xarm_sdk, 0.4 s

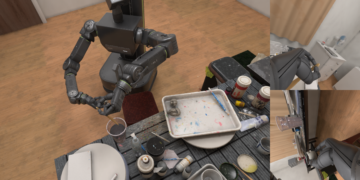R 540 85 17, -39 79 47, 39 61 -69, 11, tips 12 26 105, 13 63 105, 5 37 53, -9 36 47, -19 35 43. L 750 232 298, 60 -76 -26, -78 -62 0, 0, tips 15 -30 90, 16 -48 91, 5 -38 54, -8 -35 48, -18 -34 44. Camera 1023 529 859, -56 -27 -78, -35 93 -8
right.set_servo_cartesian([539.7, 85.5, 17.2, -55.8, -33.1, 6.2])
right.set_gripper_position(117)
right.move_thumb(11.7, 26.3, 104.7)
right.move_index(13.2, 62.6, 105.1)
right.move_middle(5.2, 37.4, 52.7)
right.move_ring(-8.9, 36.3, 47.4)
right.move_little(-18.7, 34.7, 43.1)
left.set_servo_cartesian([749.7, 232.2, 298.1, 179.4, -74.7, -50.9])
left.set_gripper_position(0)
left.move_thumb(14.8, -30.2, 90.3)
left.move_index(15.8, -47.7, 91.3)
left.move_middle(5.5, -37.6, 54.3)
left.move_ring(-8.2, -35.5, 48.3)
left.move_little(-18.3, -34.2, 43.7)

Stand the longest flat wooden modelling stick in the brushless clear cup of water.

right.set_servo_cartesian([539.5, 85.4, 17.5, -55.7, -33.1, 6.2])
right.set_gripper_position(0)
right.move_thumb(12.8, 35.2, 102.6)
right.move_index(14.1, 54.2, 103.5)
right.move_middle(5.2, 37.4, 52.6)
right.move_ring(-9.1, 36.5, 47.2)
right.move_little(-18.4, 34.7, 43.0)
left.set_servo_cartesian([758.6, 222.3, 295.2, 179.7, -74.7, -50.8])
left.set_gripper_position(6)
left.move_thumb(15.5, -33.2, 88.3)
left.move_index(16.4, -43.7, 89.2)
left.move_middle(5.5, -37.7, 54.3)
left.move_ring(-8.3, -34.7, 49.1)
left.move_little(-17.9, -34.3, 44.4)
